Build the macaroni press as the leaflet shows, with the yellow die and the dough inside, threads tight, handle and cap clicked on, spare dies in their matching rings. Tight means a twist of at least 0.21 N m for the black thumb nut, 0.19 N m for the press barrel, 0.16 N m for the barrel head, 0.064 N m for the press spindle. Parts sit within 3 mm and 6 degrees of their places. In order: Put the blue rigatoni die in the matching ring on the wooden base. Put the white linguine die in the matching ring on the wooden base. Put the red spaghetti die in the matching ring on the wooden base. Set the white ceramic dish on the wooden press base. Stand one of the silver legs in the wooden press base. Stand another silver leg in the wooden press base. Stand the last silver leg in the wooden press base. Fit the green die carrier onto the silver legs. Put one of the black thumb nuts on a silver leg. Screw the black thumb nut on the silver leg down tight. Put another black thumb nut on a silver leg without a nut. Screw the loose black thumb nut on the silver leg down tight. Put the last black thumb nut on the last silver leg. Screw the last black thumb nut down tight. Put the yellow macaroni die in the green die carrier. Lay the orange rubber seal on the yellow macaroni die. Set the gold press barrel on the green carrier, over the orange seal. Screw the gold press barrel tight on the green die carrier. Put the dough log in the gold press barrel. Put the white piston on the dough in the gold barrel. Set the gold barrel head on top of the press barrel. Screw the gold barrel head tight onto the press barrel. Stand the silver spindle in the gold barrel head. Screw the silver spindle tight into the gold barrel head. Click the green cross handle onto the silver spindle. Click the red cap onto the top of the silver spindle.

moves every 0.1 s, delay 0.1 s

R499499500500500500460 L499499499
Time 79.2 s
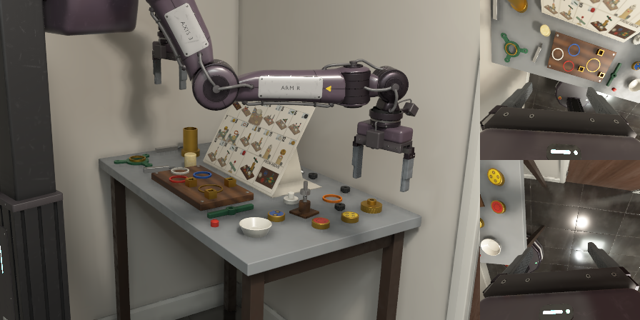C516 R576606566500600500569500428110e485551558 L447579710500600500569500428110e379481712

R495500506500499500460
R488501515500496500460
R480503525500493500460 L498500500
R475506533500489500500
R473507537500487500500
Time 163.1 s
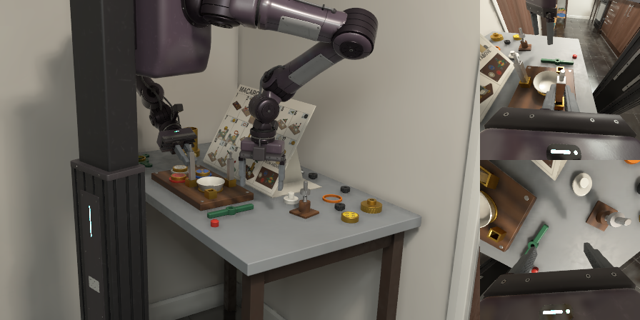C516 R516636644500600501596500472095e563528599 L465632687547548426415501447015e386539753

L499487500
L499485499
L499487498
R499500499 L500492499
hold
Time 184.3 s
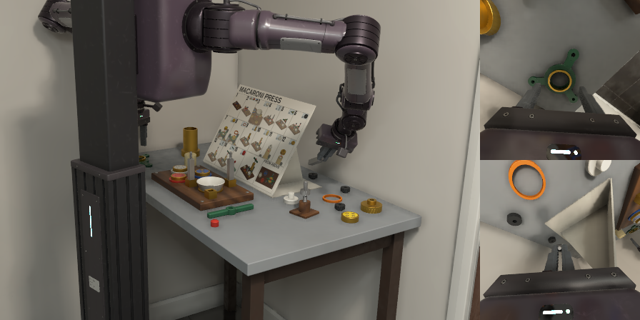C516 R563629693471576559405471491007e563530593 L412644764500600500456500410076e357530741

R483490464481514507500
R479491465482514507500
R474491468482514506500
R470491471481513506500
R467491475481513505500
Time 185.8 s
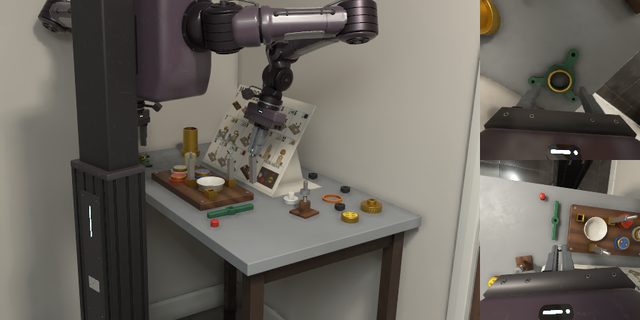C516 R507616659471595488435490575007e565522610 L412644764500600500456500410076e357530741

R451500504490507503500
R458502504493507503500
R468503504496506502500
R481503502498504502500
R490502501
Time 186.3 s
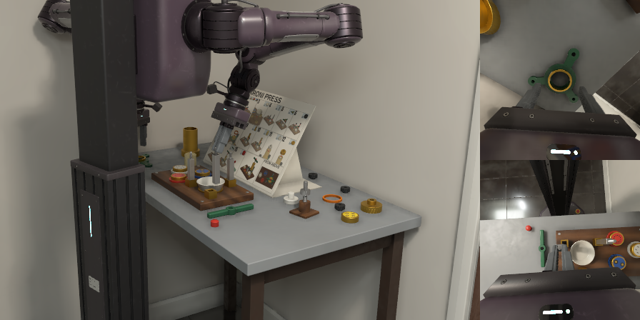C516 R483616661465591477445500583007e561527633 L412644765500600500456500410076e357530741

R496501500
R499500499500500500500
R500499499
hold
hold
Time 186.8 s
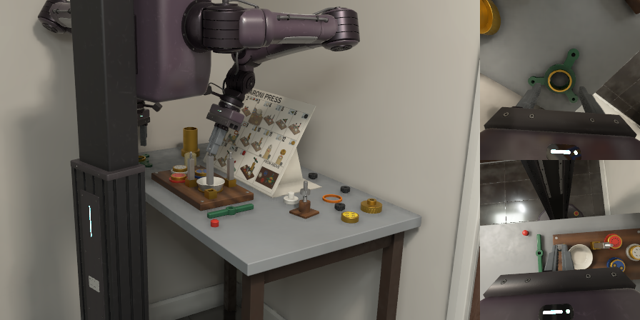C516 R480617662463590476446500584007e560529635 L412644764500600500456500410076e357530741

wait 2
R501500499
hold
R500500498499501500500
hold
R500499499500500500500
hold
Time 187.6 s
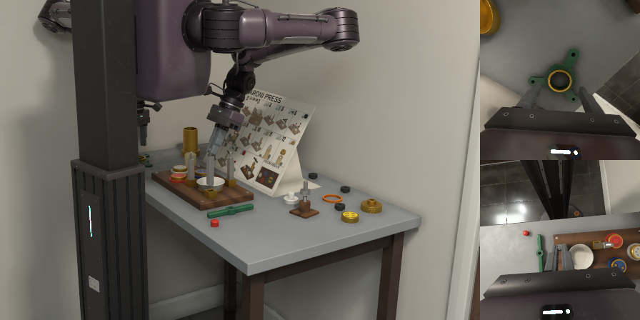C516 R480617662463590476447501584007e560529635 L412644764500600500456500410076e357530741

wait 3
R500506500500499500500
R501512501
R501511501500499501500
R501508500
R500506498
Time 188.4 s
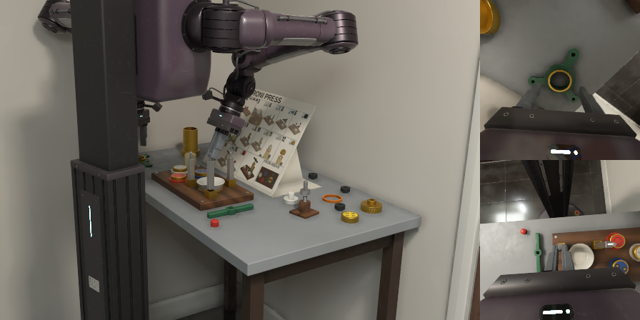C516 R481621663463590475445501584007e560531637 L412644764500600500456500410076e357530741

R500504498
R500502499
hold
hold
hold
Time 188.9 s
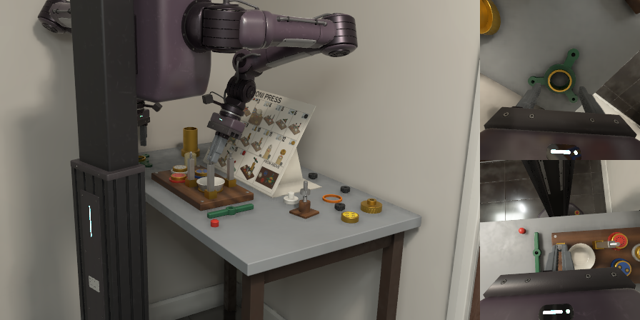C516 R481623663463590475445500584007e560533637 L412644764500600500456500410076e357530741

R500505498
R500510498
R500509499
R500506499
hold
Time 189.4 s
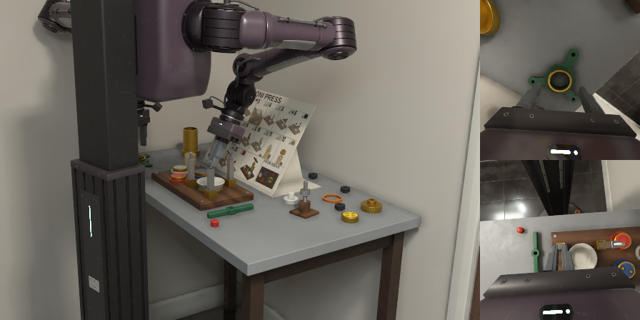C516 R481627663463590475445500584007e559535637 L412644764500600500456500410076e357530741

hold
R500501499500500499525
hold
hold
hold
